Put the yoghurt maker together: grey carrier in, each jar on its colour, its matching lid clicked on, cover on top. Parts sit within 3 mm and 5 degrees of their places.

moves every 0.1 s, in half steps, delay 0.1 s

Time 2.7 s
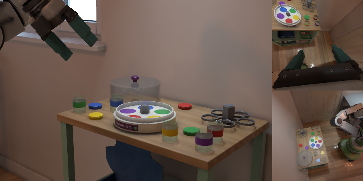C514 R470530477563576518568458440094e467475541

hold
B500499494
B498497479
B496494462
B495492450
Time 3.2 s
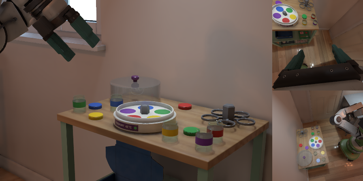C514 R472530473563576516566458438094e471475537

B496491447
B496492452
B497494465
B499497483
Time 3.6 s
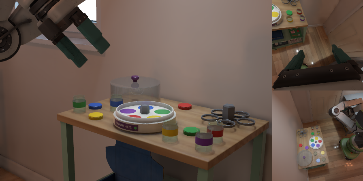C514 R481530451565576506555458428094e489475516

hold
hold
hold
hold
R510506513
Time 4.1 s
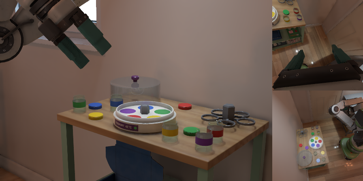C514 R482530449565576505554458427094e492475512

R526512531502498500500
R544520554504496500500e488538579
R558528568506496499500e461526606
R567532579508496499500e447530616
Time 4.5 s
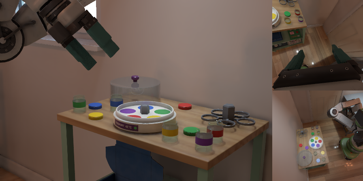C514 R487532455565576507555459427094e491480521

R568532585510494499500e448544610
R570534585510494499500e450554599
R568534585510494499466e445550586
R568532585510492499500
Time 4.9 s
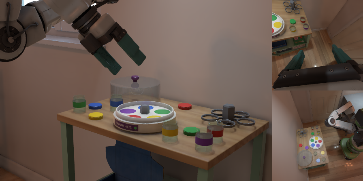C514 R500538470565575513557463427094e480489544

R570532585512492499500
R570534583512492501500
R570534585514492502500
R570532585514492500500
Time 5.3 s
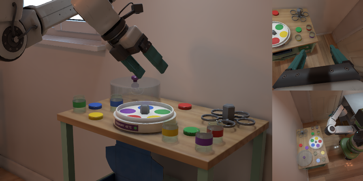C514 R514546488564574523561469427081e469498558

R570532583514492500500e471512525
R568532583514492502500
R570532585514492502500
R570532585512490501500
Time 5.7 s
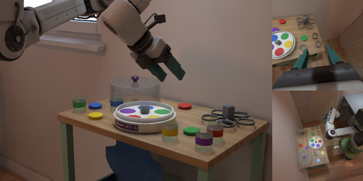C514 R531554508561572535567478429060e463502563

R570532583512490501500
R570532583514492502500
R570532583514492502500
R570532583512492501500e515514494
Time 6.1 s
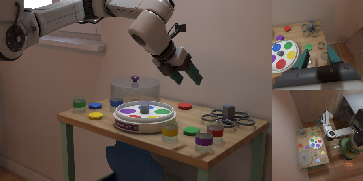C514 R545561526557569545572486432060e462506565

R571532581512494501500e519514490
R571532581512494501500e524520489
R571532581510494501500e524526489
R573532581510494501500e528530485
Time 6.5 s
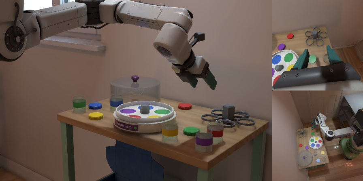C514 R558567542553566553575493434060e466510563

R571530579508494501500e535530480
R566528571506496501500e531524480
R557524561506496499500
R541518543
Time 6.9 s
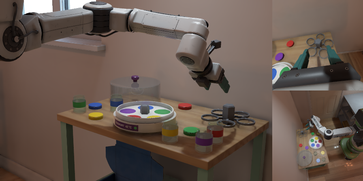C514 R574575562549563560578499438060e472516560

R527510526502500500500
R517502510
R510500503
hold
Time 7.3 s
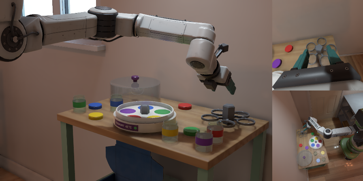C514 R579578569548562562579500438060e475519558

R502498500
hold
hold
R500500498
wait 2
R500498498
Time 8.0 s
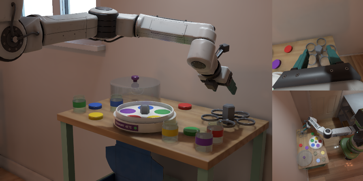C514 R580578569549562562579500438060e476519557

hold
R500498498
R500500498
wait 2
R505514507
R510532515
R519552523500498500500
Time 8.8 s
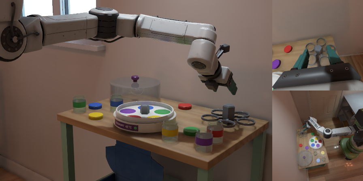C514 R581579569549562562579500438060e476520557

R523564527
R525566529
R523560529502500498500
R515546522
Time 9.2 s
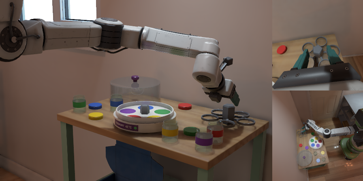C514 R586592575548562562579500439060e480529553

R510530513500500498469
R505514509500500500500
R504508502
hold
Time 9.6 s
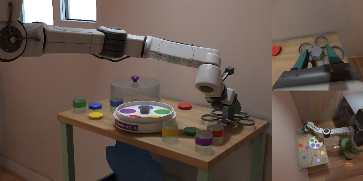C514 R588599578548561563579500439060e482534550

hold
hold
hold
hold
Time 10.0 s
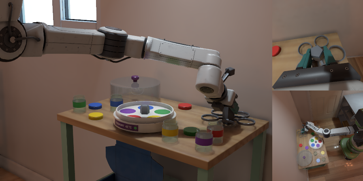C514 R588599578548561563579500439040e482535550

hold
hold
hold
R500496500
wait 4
Re494514503
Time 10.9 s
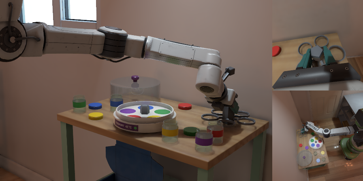C514 R588599578548561563579500439040e482534550

Re489530505
Re487536504
Re488536503
R498490502e485530504
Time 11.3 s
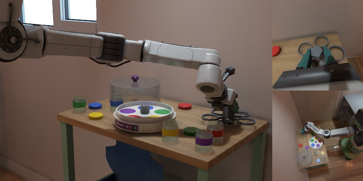C514 R588599578548562563579500439040e481539551

R498474502e489512507
R486456500
R464442498500502500500
R436442498500506500500
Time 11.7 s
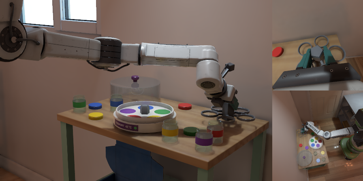C514 R588596578548561563579500439040e478542553

R414458497500510500500
R402472498500512500500
R398478497500514500500
R398478497500516500500
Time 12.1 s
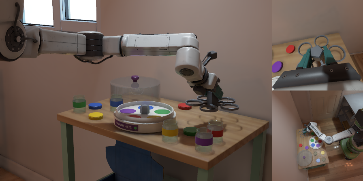C514 R571585578552561560575500434040e461539566

R398478495500516500500e392482543
R396478495500516502500
R396478495498516502500
R398478497498516500500
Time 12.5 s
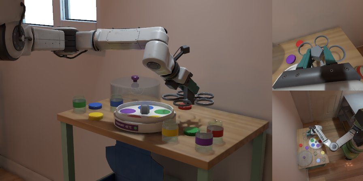C514 R549580577559561554567500426040e438536575

R398478495500516500500
R398478495500516500500
R396478495500514502500e378498493
R408486497500510502500e391522485
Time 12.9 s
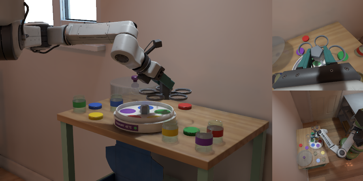C514 R528575576565561546558500419040e412532578

R428502497498506500500
R454514498498504500500
R478522497
R494520499
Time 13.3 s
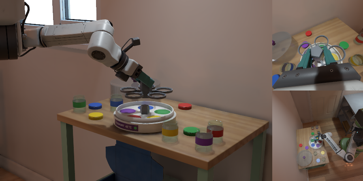C514 R513574576567561543554500416040e394535575

R500512500
R500504500
R500502500
hold
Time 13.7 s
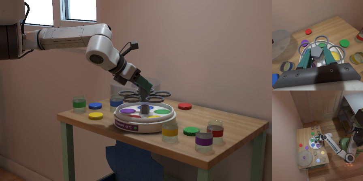C514 R512578576567561542554500416040e393537575

hold
hold
R500514500
R502528502
R502536502
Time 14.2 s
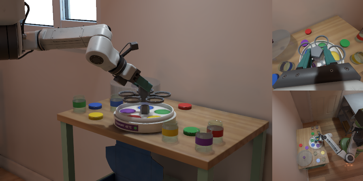C514 R512579576567561542554500416040e393538575

R500536500
R498532498
R498526500
R498518500
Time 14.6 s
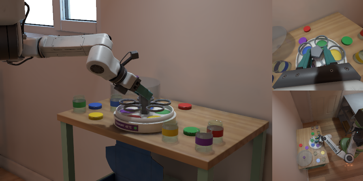C514 R512586576567561542554500416040e393543574

R500510500
R500504500
hold
hold
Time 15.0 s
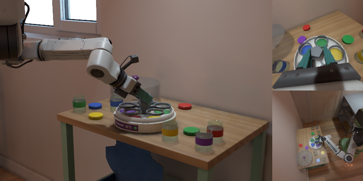C514 R512589576567561542554500416040e393544573

R498498500
hold
R498498500500500500512
hold
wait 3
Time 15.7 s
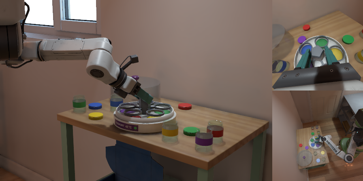C514 R512589576567561542554500416051e392544573

hold
R500492498
R500476500
R500452498
R503428494
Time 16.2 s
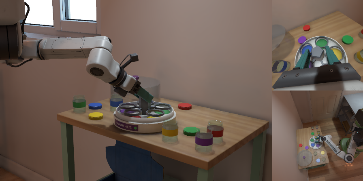C514 R512587576567561542554500416052e393543574

R508428471e517462512
R514454439500504502500e537480511
R521486414500508504516e551500512
R522510404498512504500
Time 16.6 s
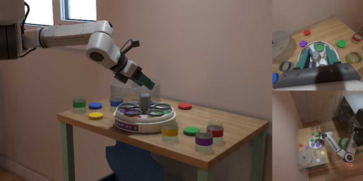C514 R513575572567561542553500415052e397535576

R522524400498512504500
R522528400498512504500
R523530398497512506500
R522530400497512506500
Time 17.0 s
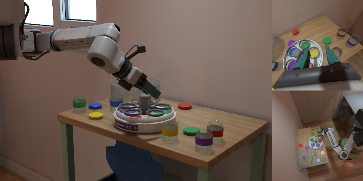C514 R517577552568564536546500411052e410539577

R522534418
R522544450500504502500
R517542476
R511532495500502500500
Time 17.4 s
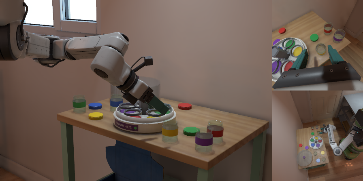C514 R523586532568567530540500408068e425545576

R506518501
R504510502
R502504500
hold
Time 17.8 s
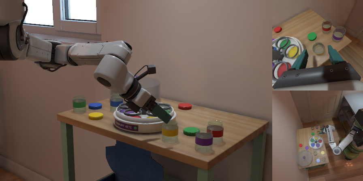C514 R524590532569567529539500408068e427548575

hold
hold
R509510505
R519520508e505516495
R527530509
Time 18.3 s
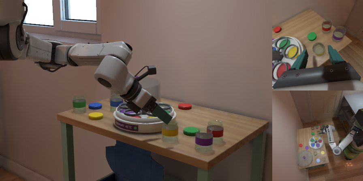C514 R525592532569567529539500408068e427548575

R529534510
R523528507
R516516504500500500472
R508508501
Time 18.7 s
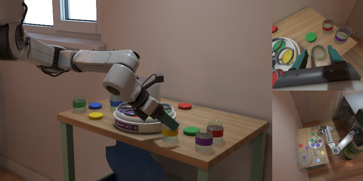C514 R531598534569567529539500408068e429552573

R506504501
R502502502
hold
hold
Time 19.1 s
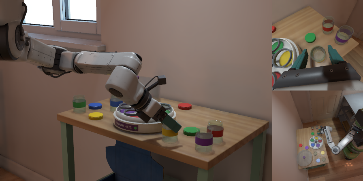C514 R532599534569567529539500408068e430552573

hold
hold
hold
hold
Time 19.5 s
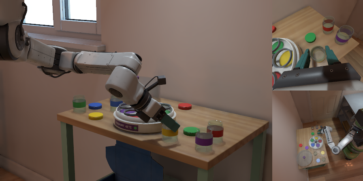C514 R532599535569567529539500408051e430552573

R500482498
R500462500
R497436510500498500500
R491420525500496500500
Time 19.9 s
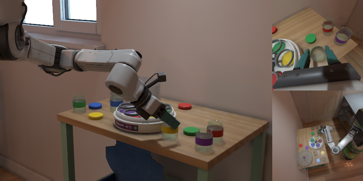C514 R532597534569567529539500408051e430550574

R479426552500488500500
R470440579500482500500
R464450592500476500500
R462456592500476500500e443478507
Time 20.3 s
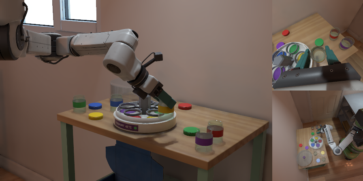C514 R529583542567567533545500410051e424540577

R468474577500480500500
R477494560500486500500
R488508533
R497516512
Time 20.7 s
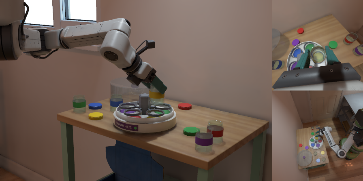C514 R521576561560567543559500419051e414537578

R500514500502500498500
R500510500
R498504498500500500500
hold
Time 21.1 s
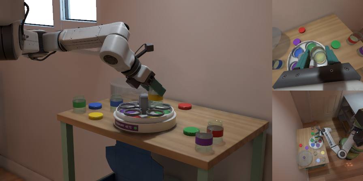C514 R521579563560566544559500419051e413539577

R500498500
hold
hold
R500514500
R500528500
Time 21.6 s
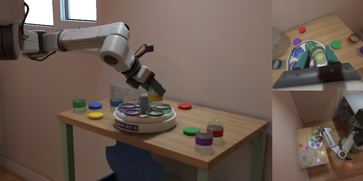C514 R521579563560567544559500419051e413539577

R500536500
R500536498
R500530500
R498524500
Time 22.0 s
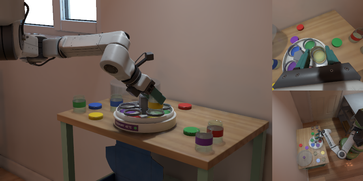C514 R521586563560567544559500419051e412543577

R498514500
R500508498
hold
hold
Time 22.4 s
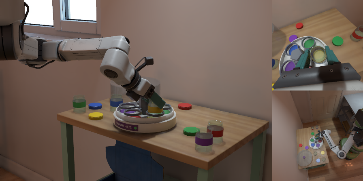C514 R521589563560567544559500419051e412545576

hold
hold
hold
hold
R500502500
hold
hold
R500500500
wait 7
R500500500500500500510
R500500500500500500509
hold
hold
hold
hold
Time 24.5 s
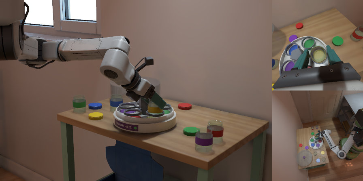C514 R521589563560567544559500419058e412545576

R500494500
R500480498
R503462494
R508438487
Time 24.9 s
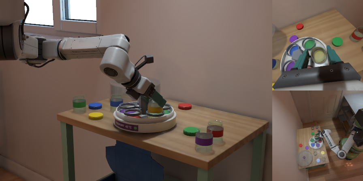C514 R521587563560567544559500419060e412544576

R516430470500504500508
R530456439500512500500
R543490413500520500500
R550510401500526500500
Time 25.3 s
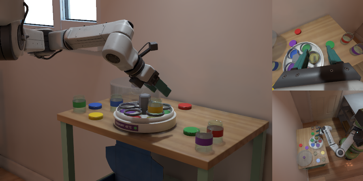C514 R526576553563567540554500416064e419538578

R551516399500528500500
R551520399500530500500
R549520399500530500500
R549518399500528500500
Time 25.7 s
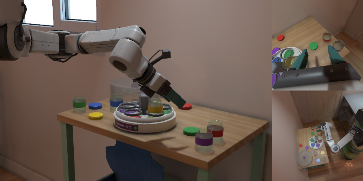C514 R536580532569567527536500407068e435540575

R546522405500524500500
R541532428500516500500
R533540458500508500500
R523536481e518530486
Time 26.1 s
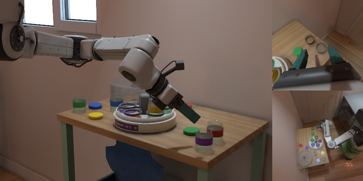C514 R546586515572567517522501402068e449543570

R513526496
R506514503
R502506502
R500502502
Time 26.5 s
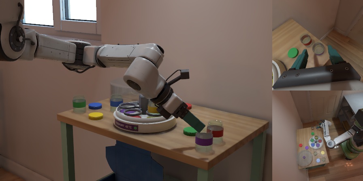C514 R548591514573567516521500402068e452547568

hold
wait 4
R498498502
hold
hold
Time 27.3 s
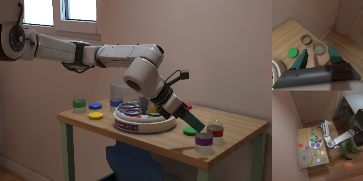C514 R548591514573567516521500402068e452547568

hold
R510510501
R520522502
R528532503
